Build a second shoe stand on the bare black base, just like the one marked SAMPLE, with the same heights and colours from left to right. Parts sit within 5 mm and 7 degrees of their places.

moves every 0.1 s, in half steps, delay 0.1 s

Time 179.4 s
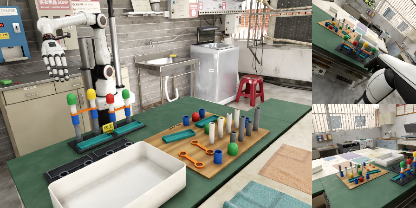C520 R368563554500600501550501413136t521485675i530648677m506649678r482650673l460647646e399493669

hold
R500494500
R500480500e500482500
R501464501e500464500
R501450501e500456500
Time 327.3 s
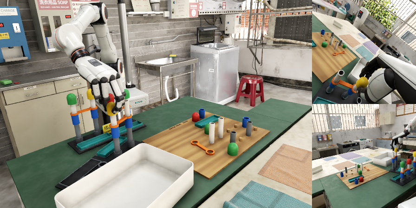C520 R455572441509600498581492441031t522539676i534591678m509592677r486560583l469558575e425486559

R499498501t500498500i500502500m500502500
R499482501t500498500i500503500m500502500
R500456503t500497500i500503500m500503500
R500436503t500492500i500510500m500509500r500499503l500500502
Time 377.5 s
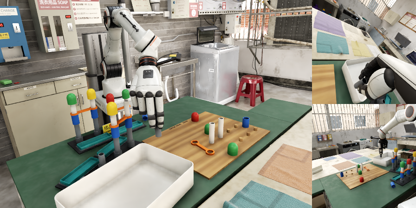C520 R489584425500600496490496401012t521548676i533583678m508579678r486561580l469560572e448492553

R398500458500526503500
R396502456500526503500
R399500456499524501500
R398504455499522501500
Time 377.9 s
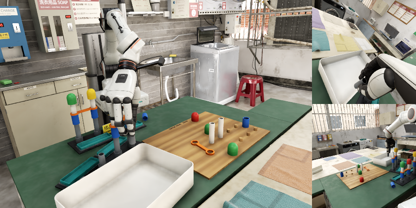C520 R467584416499600496471496404012t521548676i533583678m508579678r486561580l469560572e443495547

R402508456499518501500
R403518457499518501500
R406530460499516501500
R424546468499512501500
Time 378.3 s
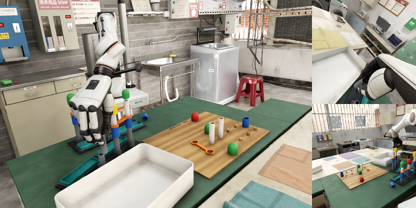C520 R446587406499600497458497409012t521548676i533583678m508579678r486561580l469560572e438501540

R441556476499508501500
R468552487
R486542495497502503500
R497524500
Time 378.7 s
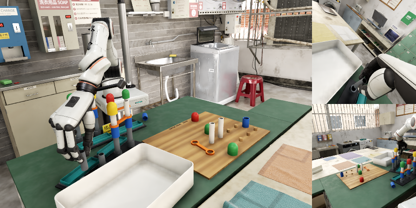C520 R435598402499600497454497412012t521548676i533583678m508579678r486561580l469560572e436506535

Rm500494498
hold
hold
hold
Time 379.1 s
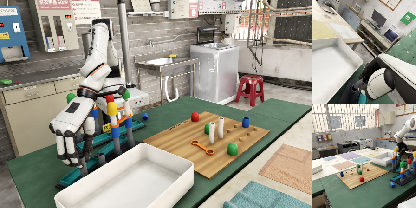C520 R434600402498600496453495412012t521548676i533583678m509579678r486561580l469560572e436506534

hold
R502498504
hold
R502498504
hold
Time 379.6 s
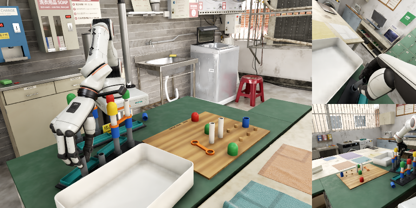C520 R435600402497600496453495412012t521548676i533583678m509579678r486561580l469560572e436506535

hold
hold
R499512501503500503500m500494497
R496524502507500507500
R497526503
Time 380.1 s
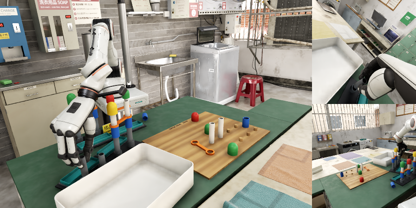C520 R435602402496600498453496412012t521548676i533583678m509579678r486561580l469560572e436508533

R499518501
R500518503
R500522503
R501526501
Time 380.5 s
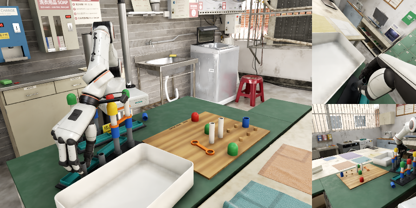C520 R434607402495600499453497412012t521548677i533583678m509579678r486561580l469560572e437509532

R500526503
R500518503
hold
hold
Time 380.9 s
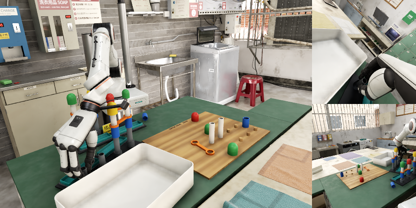C520 R434611402494600499453497412011t521548676i533583678m509579678r486561580l469560572e437510531

Rt500505499i500498500m500497499
R500502503t500499500i500500501m500499500
Ri500501500m500501500
R500496503t500499500i500502499m500502500
R500468503t500498500i500502499m500503500
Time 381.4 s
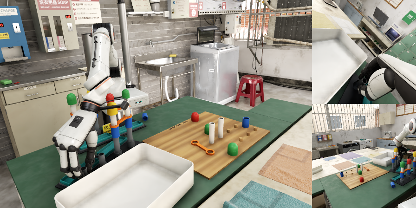C520 R434612402494600499453497412015t521546677i534585678m509580678r486561580l469560572e437510531

R500440503t500497500i500503500m500503500
R500426503t500492500i500508500m500512500r500497504l501498504
R500436503t500488500i500513500m500517500r500496505l500499505
R500460503t500489500i500512500m500515500r500498509l501496506
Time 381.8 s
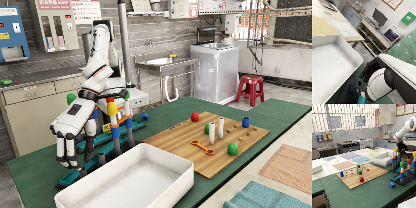C520 R434598402495600499453496412034t521538677i534594678m509593678r486558583l469558575e436506534

Rt500494500m500508500r500500506l501498506
Rm500503500r500500503l500500504
Rr500500503l500501504
Ri500501500r500500503l501500502
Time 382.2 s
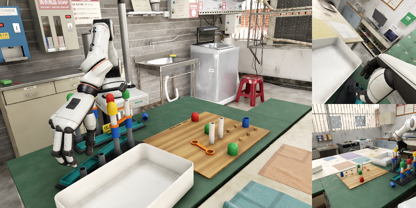C520 R434597402495600499453497412048t521532677i534601678m509601678r486558590l469557582e436506534

Rt500495501i499507502m499495497l501499501
Rt500481502i496523503m498476481
Rt500465501i495537501m499463455r500500501l500499500
Rt501463498i492532498m501471442r500499502l501499501
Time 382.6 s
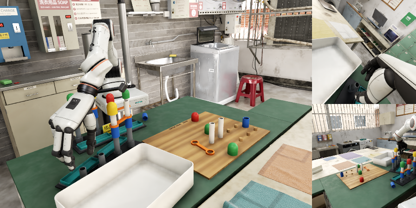C520 R434597402495600499453497412068t521511679i530627681m507573653r486558592l469556583e436506534

Rt501474496i492522495m502488458l501500502
Rt500487497i494509497m501500478
Ri497505498m500501490
hold
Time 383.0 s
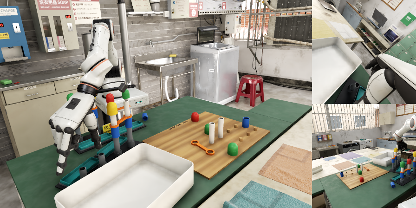C520 R434597402495600499453497412099t521484675i522648676m509562607r486557594l470556585e436506534

R500492503t500507502i499498501
R503466506t500512502i499492502
R505434510499500499500t500512501i500489502
R509408517t500510500i500490500
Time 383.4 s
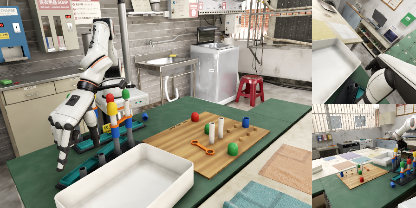C520 R435590403495600499453496412082t521496677i521636680m509562605r486557594l470556585e436504536

R512400525499500499500t500509499i500495498
R520398532498500496500t500510500
R526400540t500511500i500495499
R533410550500500497500t500511500i500490500
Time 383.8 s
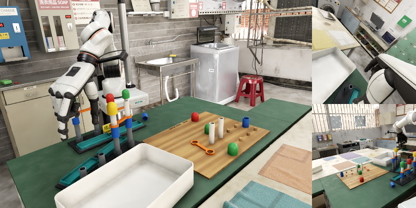C520 R439569409497600497453496412066t521509677i521629678m509562605r486557594l470556585e436496545

R538420559t500510500i500487500
R545430569501502499500t500509500i500488500
R550444576501504499500t500509500i500488500
R556456581503506500500t500509500i500488500
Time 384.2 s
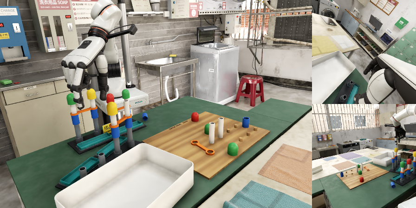C520 R449553422498600495452495413045t521521677i521613678m509562605r486557594l470556585e438487558

R556462584t500509500i500488500
R559468587503504500500t500508500i500495500
R558476591503506500500t500503500i500496500
R558488591504508501500i500497500
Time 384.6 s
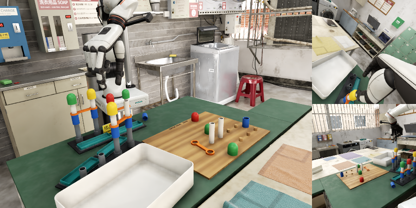C520 R461546441498600495448495415030t521531677i521603678m509562605r486557594l470556585e439481572

R558500591504510501500t501508498i501489498m500500497r500501497l500500498
R556510590503514500500t500504499i500497499m501500500r500501500l500500499
R558520591503516500500t500499500i500502500m500500501r500500501l500500501
R556528587503516500500i499505501m500500502l500500501
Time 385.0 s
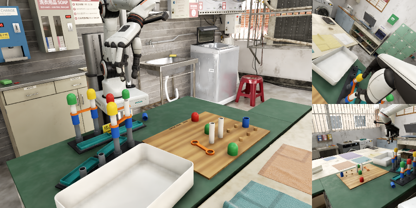C520 R474548460497600495440494420025t522534676i522599677m509562604r486557593l470556584e439478582

R553534587503516500500
R550540587504516501500
R549542586504516501500
R545548587504518501500
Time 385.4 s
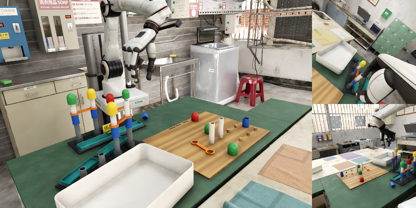C520 R486556478496600495431494428028t521532676i522601678m509562605r486557594l469556585e440477586

R539552588504520501500
R535554583509522505500
R532556578516526509500
R529562572520528510500
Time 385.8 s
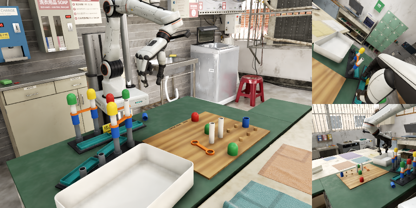C520 R493567496491600500420493441028t521532676i522601678m509562605r486557594l469556585e446479585

R526568570522528512500
R520570567523528513500
R515572563523528510500
R505572559523528510500
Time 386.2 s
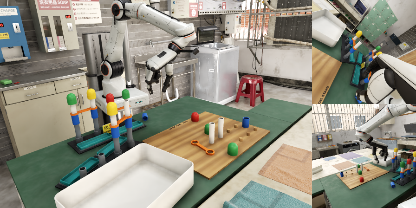C520 R498581512485597517410493458028t521532676i522601678m509562605r486557594l469556585e458484578

R494570557522528512500
R482562549525526512500
R472554539527524509500
R465546533528522504500
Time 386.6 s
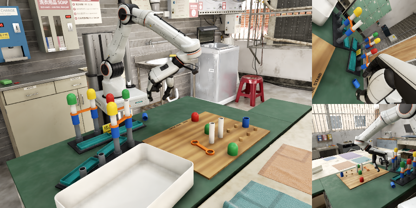C520 R495594523482591536404491475028t521532676i522601678m509562605r486557594l469556585e466489571

R457542529528520504500
R454542526528520504500
R457542520527518506500
R459542512526512505500
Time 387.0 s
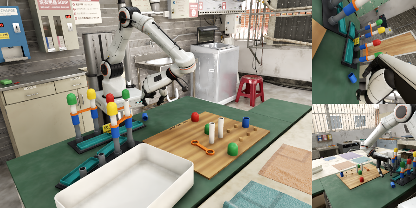C520 R487603530486581557401491488028t521532676i522601678m509562605r486557594l469556585e467494563

R461544507524508503500
R468538503521506503500
R476530500517502502500
R487516499
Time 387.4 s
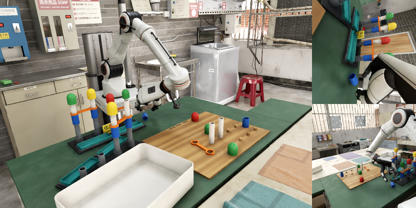C520 R481611532487570570401491491028t521532676i522601678m509562605r486557594l469556585e468500555

hold
hold
hold
hold
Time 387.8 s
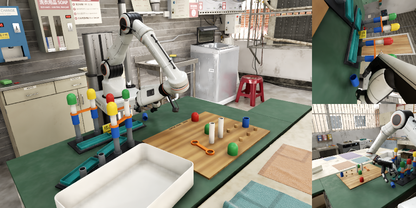C520 R480612532487570570401491491028t521532676i522601678m509562605r486557594l469556585e468500555

hold
R497498500
R494498500
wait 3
R497512500
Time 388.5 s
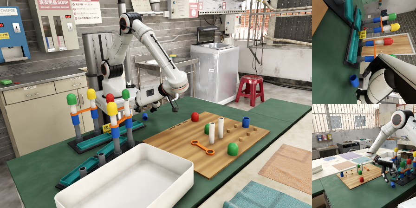C520 R480611532487570570401491491028t521532676i522601678m509562605r486557594l469556585e468500555

R497524500
R496528499
R496524499
R496524502
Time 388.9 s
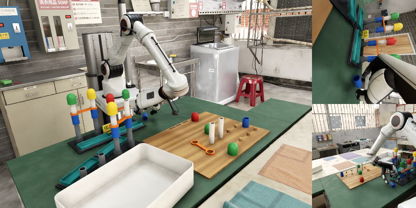C520 R479617531487570571401491490028t521532676i522601678m509562605r486557594l469556585e470503552

R496520502
R496512502
hold
hold
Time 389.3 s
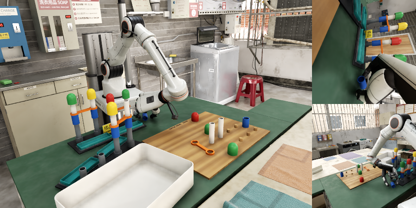C520 R479620532487570571401491491028t521532676i522601678m509562605r486557594l469556585e471504551

Rt500503500i500498500
Rt500509500i500492500
Rt500512500i500489500
Rt500501500i500499500
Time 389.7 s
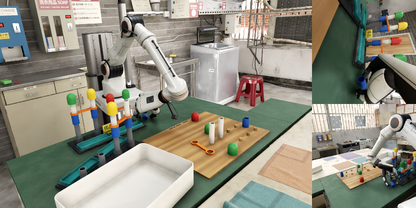C520 R479620532487570570401491491020t521538676i522596678m509562605r486557594l469556585e471504552

Rt501507498i501492498m500500498r500500498l501500498
Rt500501500i500497500m500500501r499500500l501500500
Rt500502501m500500501
Rt500504499i500496499m499500500r500501500
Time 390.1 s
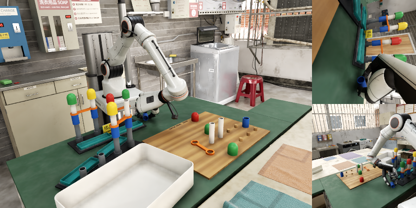C520 R479620532487570570401491491013t522542676i522591678m509562605r486557593l470556584e470504552

Rt501517495i502484495m500500496r500501496l500500497
Rt502526490i504474490m500499495r500500496l501500496
R500496500t503526491m500500495r500500496l501501496
R503478500i504474490m500500495r500500496l501501496
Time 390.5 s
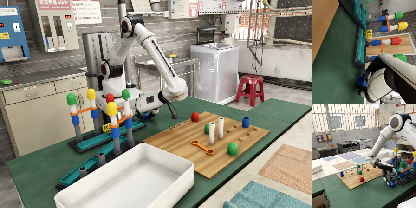C520 R479620532487570570401491491009t521545675i522589677m509561601r486557590l470556581e471504552

R509458502499498499500t503528491i505472490m500500496r500501496
R523450499495492493500m500500496r500501496l500501497
R538450494494486486500m500500496r500501496l500501497
R553454486492482482500t503527491m500500496r500501496l500501497
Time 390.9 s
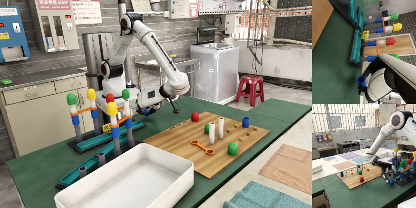C520 R483612531487572568401494487009t521545675i524589677m509562595r486558585l470558577e469499557

R559458481491480478500t504526491i503473490m500500496r500501496l500501497
R547468478490478475500
R532476477490478475500t504524492i502474491m500501497r499502498l500501498
R525480479488478475500
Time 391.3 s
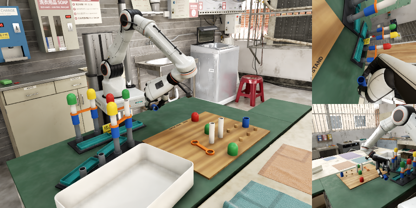C520 R494605526489578561405509471009t521545675i523589677m509562591r486559581l469559573e467494563

R520482481488478475500
R518484481488478475500t503523493i504476492m500501500r500501499
R517484478488478475500t503522493i504477492
R516486479488480475500t503521494i504478493m500501500
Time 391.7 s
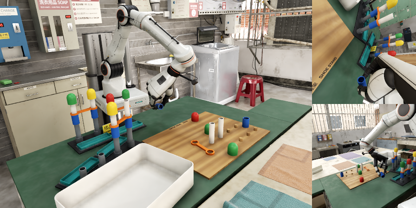C520 R499602521494585553414523454010t521545676i522589677m509563589r486561579l469560572e461488570

R516486479489480476500t503520494i503479493
R515486478489480476500
R515488478488478475500t503519494
R512490478489480476500i503480493
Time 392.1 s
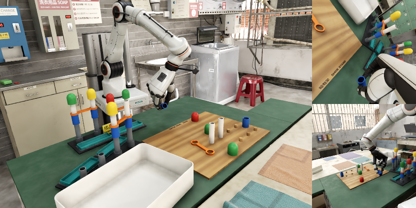C520 R504600515501589546428533439010t522545676i522589677m509564589r486561579l469560572e455484575

R512490478489480476500
R512492478489480476500
R510494480488482478500t502521494i503479493
R509496478488482478500
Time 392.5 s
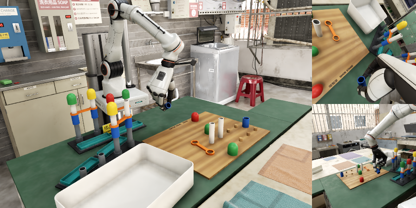C520 R508598510510591540444539426010t522545676i522589677m509564589r486561579l469560572e449481579

R509496478489480476500i504478492
R508496480491480478500
R506498481489482479500
R506500481489482479500
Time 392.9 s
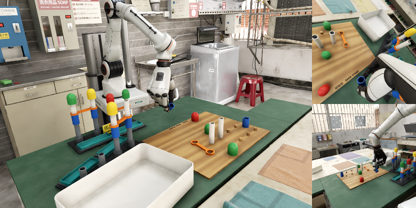C520 R511598505518591536463541416011t522544676i522588677m509564589r486561579l469560572e444479582

R508502480489482476500t502523493
R508502480489482476500
R506504479491482478500
R506504479491482478500
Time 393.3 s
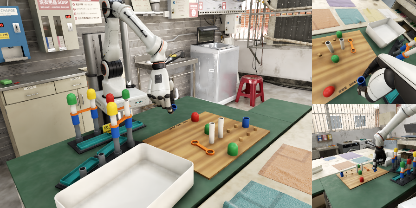C520 R514599500528590533482539409010t521544676i522588677m509564589r486561579l469560572e441478583

R506506479491482478500
R506506479488482478500
R505508480489482479500
R506508481492482479500
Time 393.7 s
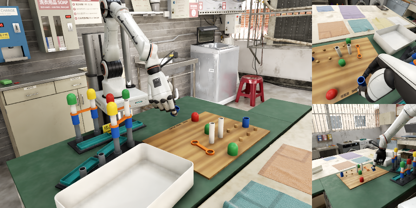C520 R516600496537587531502533406010t521544676i522588677m509564589r486561579l469560572e440479581

R505510483492484479500
R504510484491486481500
R504510484491486481500
R505510483492484479500
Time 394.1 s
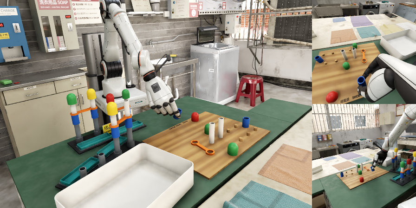C520 R518602492545584531518526405010t521544676i522588677m509564589r486561579l469560572e441480576

R505512483492482479500
R505512483492482479500t504523493
R505512483491482478500
R506516484492482476500
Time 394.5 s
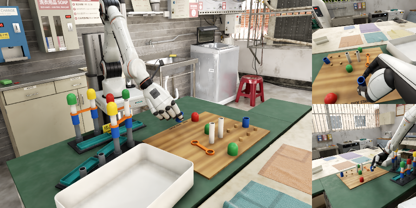C520 R520605488552579533534516408010t522544676i522588677m509564589r486561579l469560572e442483567

R508524483492482476500
R506532481492484479500
R505538486494488483500
R502534491497492486500
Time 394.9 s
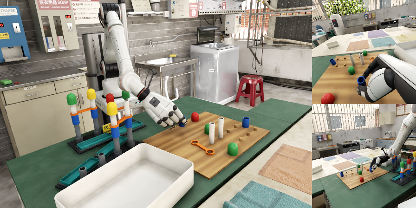C520 R522610484558573536548504412010t522544676i522588677m509564589r486561579l469560572e443490554

R501518496
hold
hold
hold
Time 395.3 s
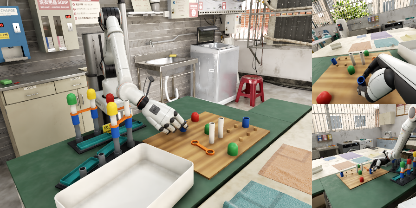C520 R523614483561571536550501414010t522544676i522588677m509564589r486561579l469560572e444492551

R499506501500500497500
R497510500500500494500
R497512500500500494500
R497508503
